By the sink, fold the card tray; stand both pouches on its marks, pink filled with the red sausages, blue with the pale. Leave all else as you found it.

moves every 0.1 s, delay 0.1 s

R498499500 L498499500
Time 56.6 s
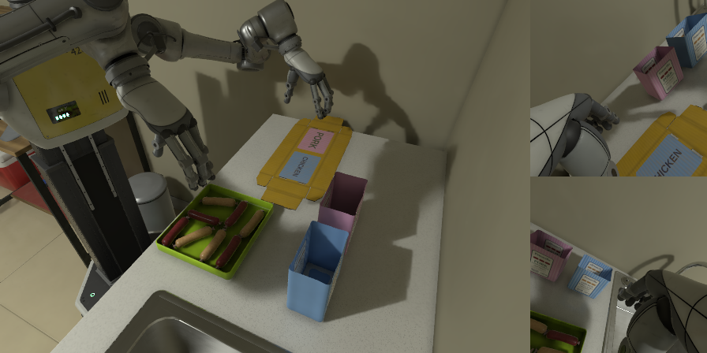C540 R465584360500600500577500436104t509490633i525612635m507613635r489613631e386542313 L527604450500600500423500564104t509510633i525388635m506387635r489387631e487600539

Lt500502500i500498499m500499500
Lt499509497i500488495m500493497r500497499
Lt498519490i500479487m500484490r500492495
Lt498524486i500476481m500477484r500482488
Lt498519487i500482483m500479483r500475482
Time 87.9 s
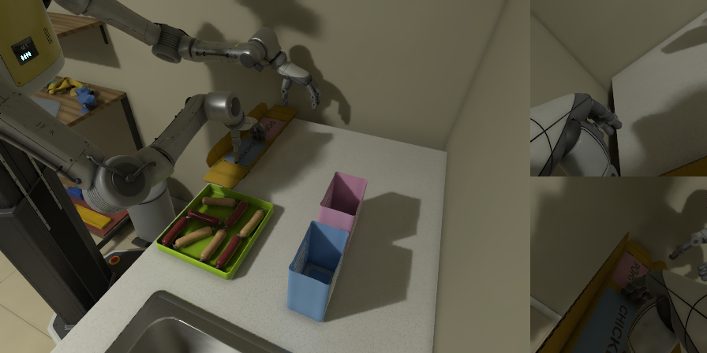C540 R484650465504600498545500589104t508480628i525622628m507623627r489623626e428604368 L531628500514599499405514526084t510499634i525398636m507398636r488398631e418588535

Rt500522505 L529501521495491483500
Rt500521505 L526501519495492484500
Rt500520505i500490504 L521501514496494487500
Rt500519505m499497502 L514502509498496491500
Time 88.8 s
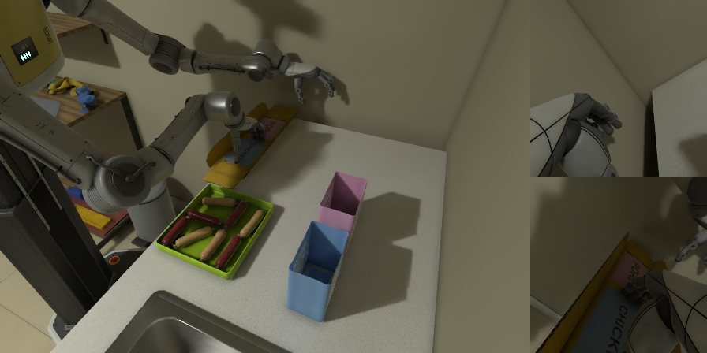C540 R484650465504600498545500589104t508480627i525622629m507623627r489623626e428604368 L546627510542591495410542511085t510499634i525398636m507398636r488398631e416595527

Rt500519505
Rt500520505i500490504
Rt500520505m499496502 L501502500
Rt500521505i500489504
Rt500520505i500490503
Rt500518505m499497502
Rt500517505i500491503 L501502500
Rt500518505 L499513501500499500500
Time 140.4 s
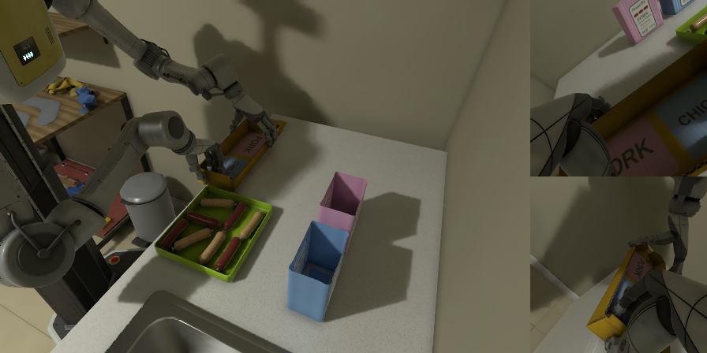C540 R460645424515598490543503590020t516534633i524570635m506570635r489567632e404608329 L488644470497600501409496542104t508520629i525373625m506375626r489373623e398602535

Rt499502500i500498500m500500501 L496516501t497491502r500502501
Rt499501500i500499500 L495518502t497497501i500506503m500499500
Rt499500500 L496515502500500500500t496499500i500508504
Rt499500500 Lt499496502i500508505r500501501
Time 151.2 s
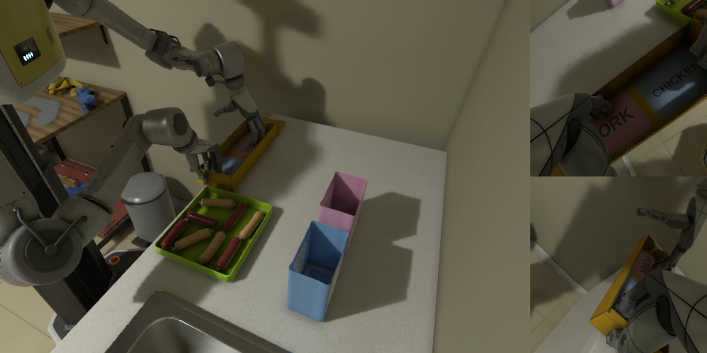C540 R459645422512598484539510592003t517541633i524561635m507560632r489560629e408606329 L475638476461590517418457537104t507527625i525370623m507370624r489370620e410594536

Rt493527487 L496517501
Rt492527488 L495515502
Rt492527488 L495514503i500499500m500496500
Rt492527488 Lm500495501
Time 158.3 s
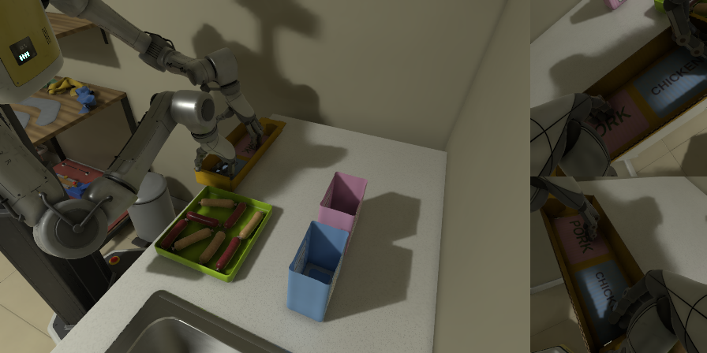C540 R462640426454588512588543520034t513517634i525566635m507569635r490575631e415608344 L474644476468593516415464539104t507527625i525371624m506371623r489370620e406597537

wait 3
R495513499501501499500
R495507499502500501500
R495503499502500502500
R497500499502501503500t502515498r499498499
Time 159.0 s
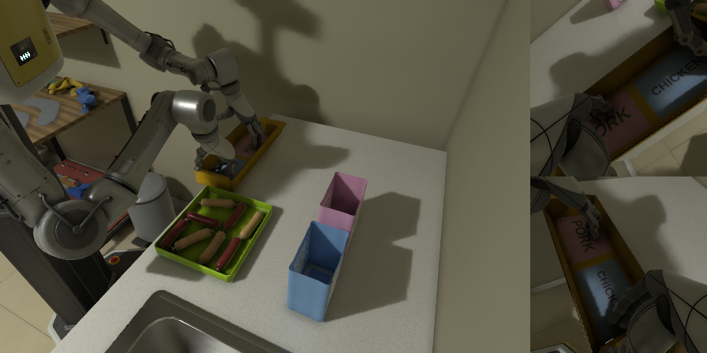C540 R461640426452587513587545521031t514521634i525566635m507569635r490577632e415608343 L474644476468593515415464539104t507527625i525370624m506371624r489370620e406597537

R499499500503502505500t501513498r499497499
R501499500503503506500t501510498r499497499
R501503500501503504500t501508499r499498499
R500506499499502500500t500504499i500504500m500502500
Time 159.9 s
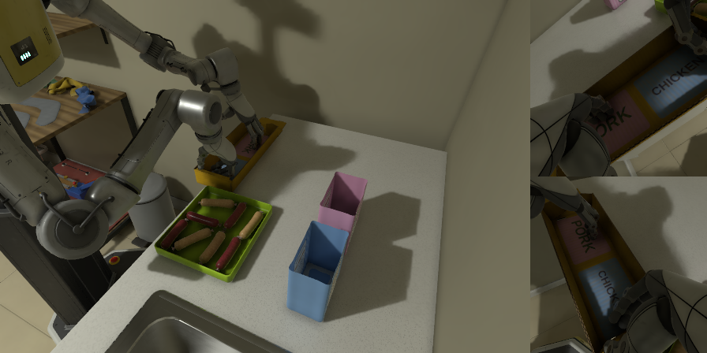C540 R461639426446582517584551521023t515529634i525567635m506569635r489580631e415608344 L474644476468593516415464539104t507527625i525370624m507372624r489370620e406597537

R499508499498502498500
R499510499497503497500t500502500 Lm498483496
R498512499497503497500
R498514499497503497500 Lm497483496
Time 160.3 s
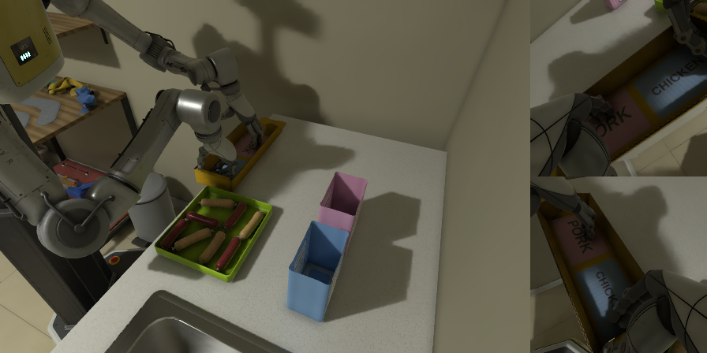C540 R461639426448584516585549517027t515526634i525568636m507570635r489579631e415608345 L474644476468593516415464539104t507527625i525370624m507372624r489370620e406597537

R497515499497502497500
R496516499498502496500t501506500
R496516499
R495516499
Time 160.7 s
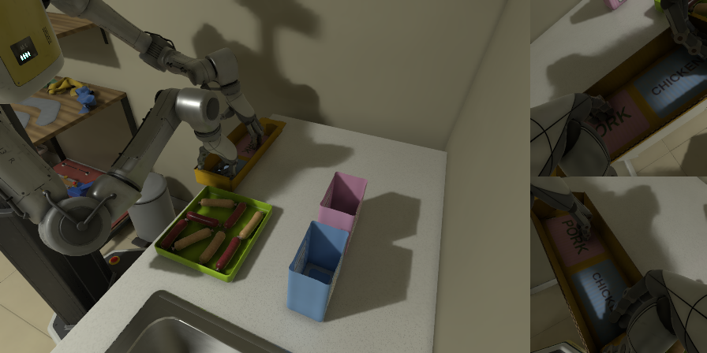C540 R462640426450586515587548514030t514522634i525568636m507570635r489579631e416608346 L474644476468593515415464539104t507527625i525370624m506372624r489370620e406597537

R494516499499501498500
hold
hold
R494518499499502498500
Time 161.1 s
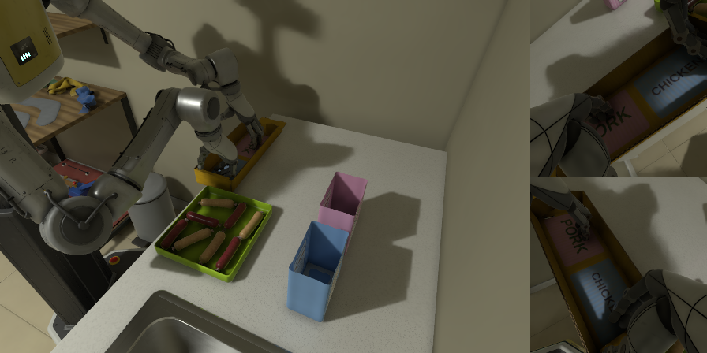C540 R462640426450585515586549513031t514522635i525568636m507570635r489579631e416608346 L474644475468593515415464539104t507527625i525370624m506372624r489370620e406597537

R495520499499503498500
R494522498499504498500
R494523498499504498500r499500500
R493523498499504498500r499500500
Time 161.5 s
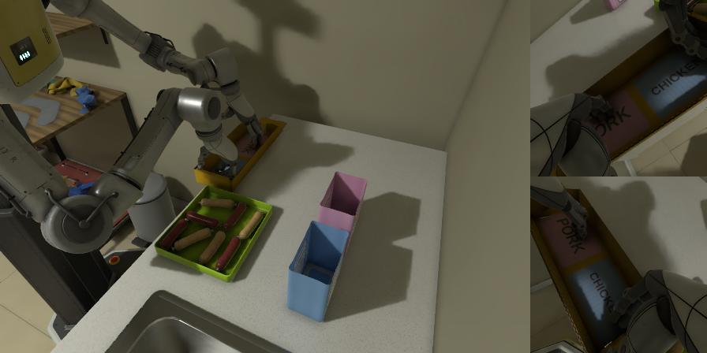C540 R463640426450585515586549509033t513520635i525568636m507570635r490577631e416608347 L474644476468593515415464539104t507527625i525370624m506371623r489370620e406597537

Rr498500500
R493522499500502498500r498500500
Lm498485497
Rr498499500
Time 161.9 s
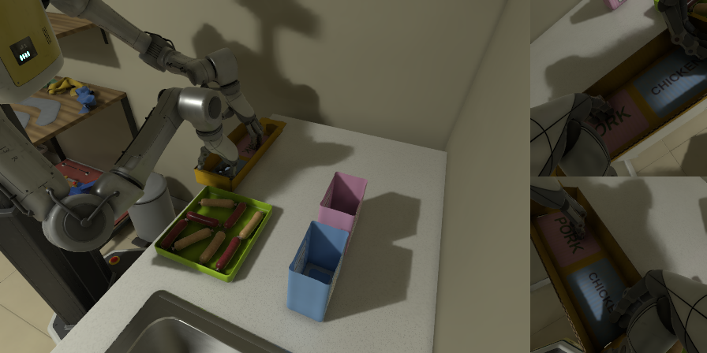C540 R463640426450585514586550508035t513518635i525568636m507570635r490576632e416609348 L474644475468593515415464539104t507527625i525370624m506371623r489370620e406597537

R492522498t502512499
Li500501500
R492521499499502496500r499499500
R491520499498502493500t502517499i500498499m500499500r499498499 Lm498485498
R491519499498502492500t502519499i500497499m500498500
R492519499498502492500t503520498r499498499 Li500499500
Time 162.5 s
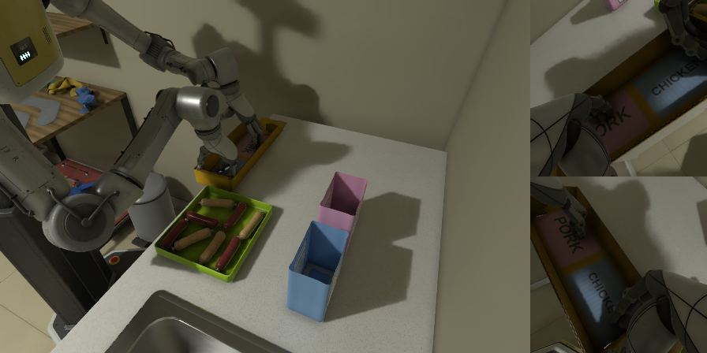C540 R463640427452587513588547507034t513517634i525567635m507569635r490575632e416609348 L474643475468594515415465539104t507527625i525371624m507372624r489370620e406597537

R493520499499502493500t502519498 Lm498485497
R494521499499502494500t502519498r499498500 L499513502
R494523499t502517498
Rt502516499i500501500m500501500 Lm498485497
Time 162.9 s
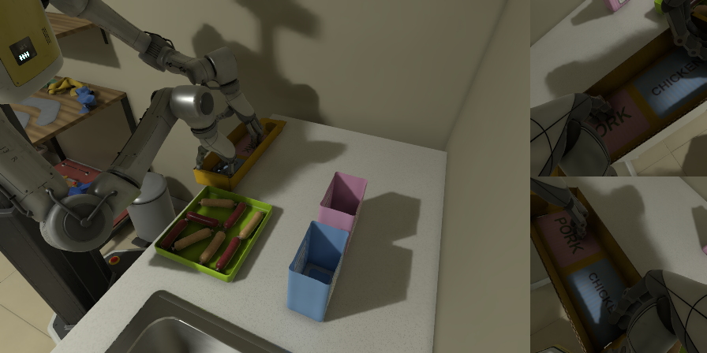C540 R462640427456589512590544507032t513518635i525565635m506568635r490575632e416609348 L474643475469594515415465539104t507527625i525371624m506371624r489370620e405597537

Rt502515499i500502500
hold
Rt502515499m500501500 L499513502
Rt502518499i500499500m500500499r499498499 Li500499499
Rt503520498i500498500m500499500r499497499
Rt503520498m500499500
R493522499500501496500t503520498
R493516499503497497500t502517498i500502500m500501500r499499499
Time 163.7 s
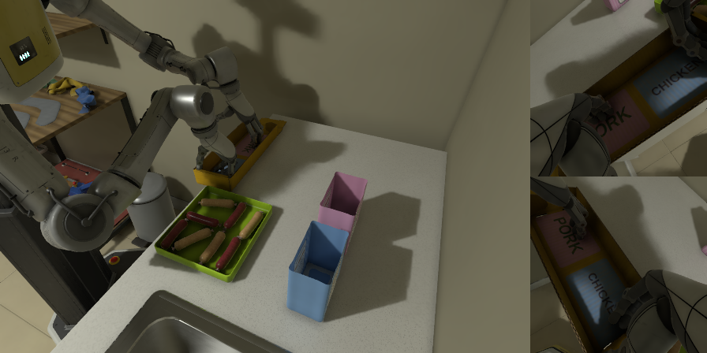C540 R462640427456589511590543506034t513517635i525565635m506569635r490574632e416609348 L474643476468594515415465539104t507527625i525370623m506371623r489370620e406596537

R494509500505493498500t502513499i500507500m500504500r499500499
R495500501507490498500t501508500i500509501m500506501r499500500
R495494503508488498500i500507501r499500500 L499510501
R499493504507486498500t501504500m500503500
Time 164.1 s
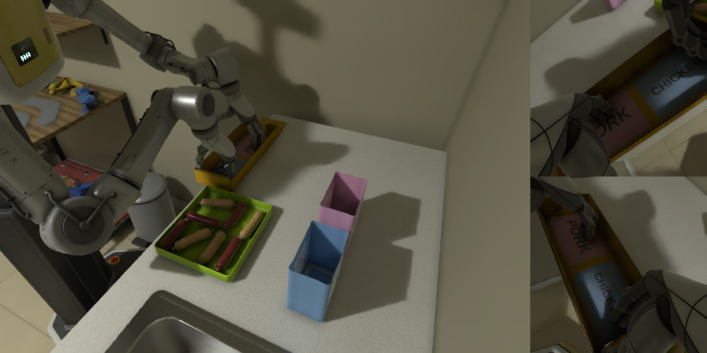C540 R461639427453588511588544518033t514523634i525571635m507572635r489575631e416608345 L474643475467593516415464539104t507527625i525370623m507371624r489370620e406597537

R504494506504483499500 L498511502i500501501
R507497507502481500500i500501500
R508498507501481500500t500499500i500501500m500501500r500501500
R507499507501481500500
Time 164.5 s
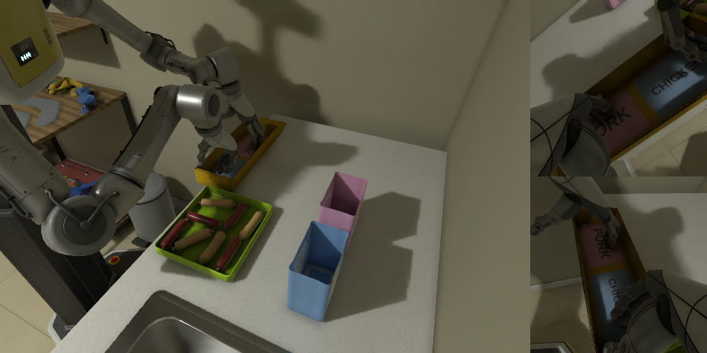C540 R461637429452587507582542538032t515527634i525574636m507575635r488576631e420605343 L474643476467593516415463539104t507527625i525370623m507371624r489370620e406596537

R506500507501481500500t500498500i500501500m500501500r500501500 Lm497485497
R507501508501482497500t499495500i500505500m500504500r500504500
R508503508500483493500t499493500i500507500m500507500r500507500
R507504508499484490500i500506500
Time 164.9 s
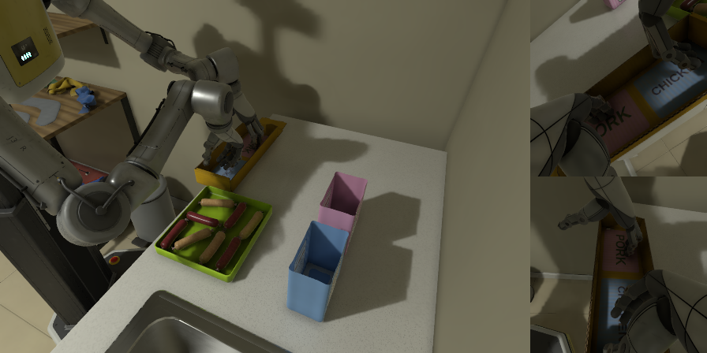C540 R464636431452587494568542560035t514525634i525576636m507576635r488577631e428600345 L474643476467593516415463539104t507527625i525371624m507371624r489370620e406596537

R507505509498485489500
R507506509498485488500
R507506509499485488500
R507506508499485488500
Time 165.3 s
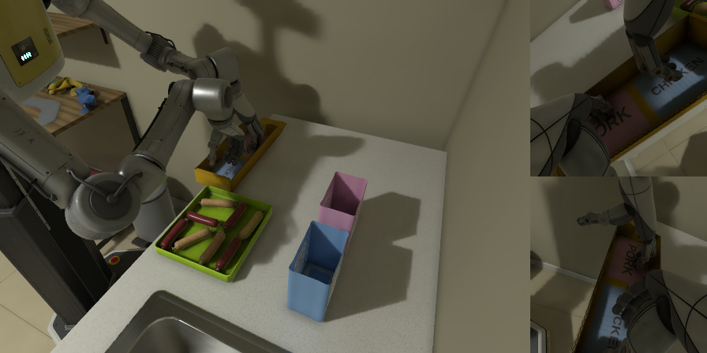C540 R468638434468593483558534574047t513519634i525583636m507583635r488583632e431598347 L474643476467593516415464539104t507527625i525371624m507371624r489370620e406596537

R507506507499486488500t500499500i500501500m500501500r500501500
R506508507503488488500t499495500i500504500m500504500r500504500
R504511507508491489500t499492500i500508500m500508500r500508500
R502513506513495490500
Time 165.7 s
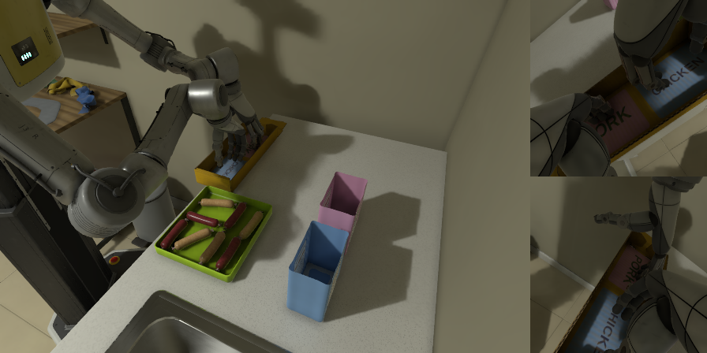C540 R472641438491597478545523586051t513518634i525584636m507584635r488585632e432597347 L474643476467593516415464539104t507527625i525371624m507371624r489370620e406596537

R502514505515498492500
R501516502512500495500
R501518500507500497500t500499500 Lm497485496
R501518500
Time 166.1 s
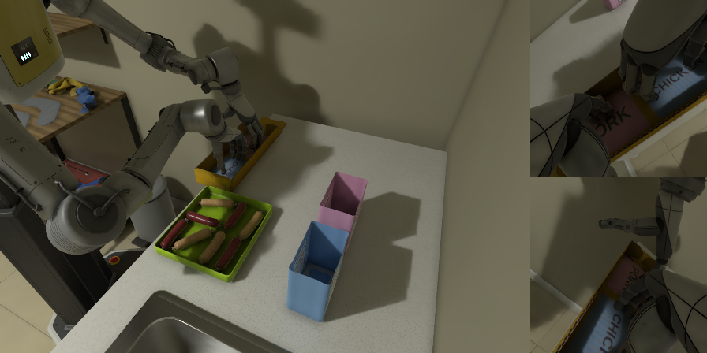C540 R473646441503600495542503591063t512511634i525591636m507591635r488591632e424602342 L474643475467593516415464539104t507527625i525371624m506371624r489370620e406596537

R500520500
R500521499i500503500 Lm497486497
L501512501
Rt500502500i501505500 L501513501
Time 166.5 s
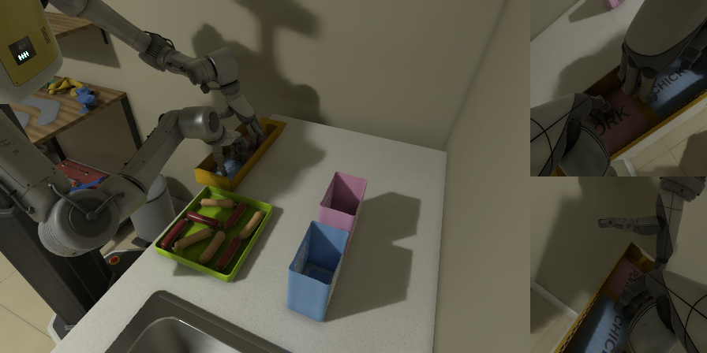C540 R473648442506600499541499591064t512509634i524587635m507591635r488591632e422603342 L474643476467593516415463539104t507527625i525371624m506369623r489370620e406596537

Rt500503500i501506501 Lm498487498
Ri501507501 L500510502
Rt500503501 L500496502m499487498
Rt500504501i501508501 L501478503
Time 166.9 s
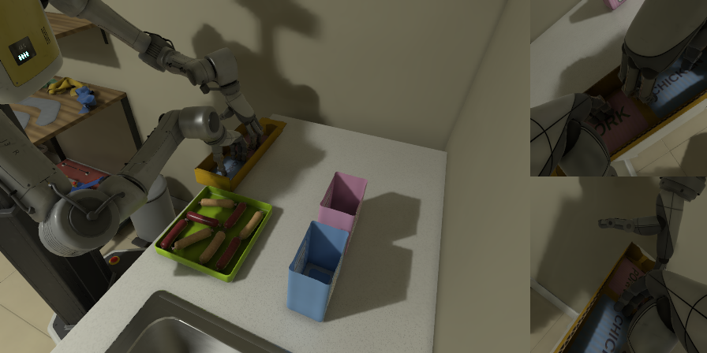C540 R473648442506600499541499591064t512509633i524588634m507591635r488591632e422603342 L474643475467593516415464539104t507527625i525371624m505369623r489370620e406597537

L505462504501497505500m500496499
Rt501505501i501510501 L507455506498493502500t500498501i500502502m502514506r500502501
Rt501506501 L510468511495489499500t501494502i500505504m502520509r500505504
Ri501512501 L513485516493485497500t501490504i500509506m501519509r500508506
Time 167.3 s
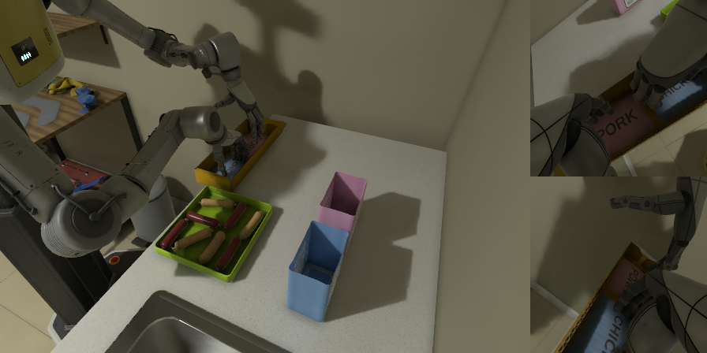C540 R473648442505600499542499591065t512508634i525587635m507591635r488591632e422603342 L474630477463592514415460534104t507528625i525371624m505362624r489370620e410593538

Rt501506501i501512501 L514496518492483497500t501491503i500510507m500514507r500510507
L515498518491483496500t501496501i500511506m500512505r500511507
Rt501506501i501513501 L515498518491483496500t500499500i500511505m500511503r500511505
Ri502514501 L514498518492482496500t500497501i500511503m500511501r500511503
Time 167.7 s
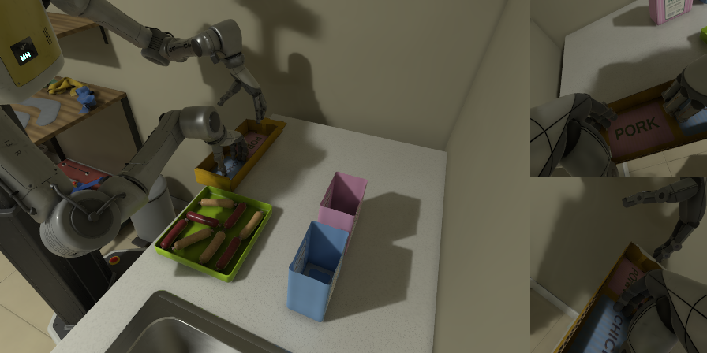C540 R473648442505600499542499591064t512509634i525588635m507591635r488591632e422603342 L480626483467594495407468518104t508517630i525382632m506385634r489381629e405594541

L514498518492483495500t501494503i500511501m500511500r500511501
Rt501506500i502515500 L514499518492483495500t501492504i500509500m500511500r500510500
Rt501506500i501516499 L514499518491483496500t501492503i500508500m500510500r500510500
L513500518491483496500t501490502i500508500m500510500r500510500
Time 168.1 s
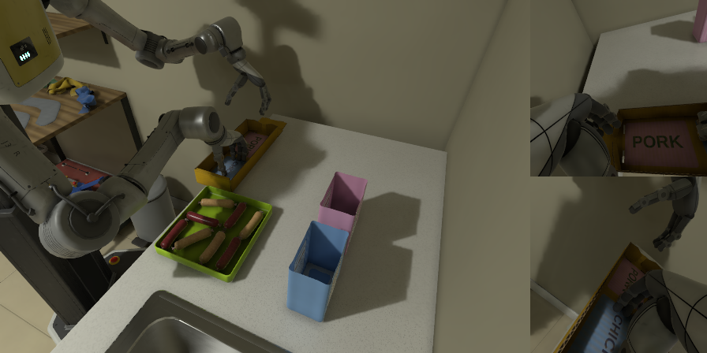C540 R473647442505600500542498591063t512510634i525588636m507591635r488591632e422603341 L486625490477594476403476497097t509512632i525397635m506399635r489396631e399597542

Rt501506500i501517499 L511503520492482497500t501491500i500510500m500511500r500511500
L509506521492482500500t501491500i500511500m500511500r500511500
Ri501517499 L507509523492482502500t501491500i500511500m500505500r500510500
Ri501517498 L506512525492483504500t502490500i500505500m500504500r500505500
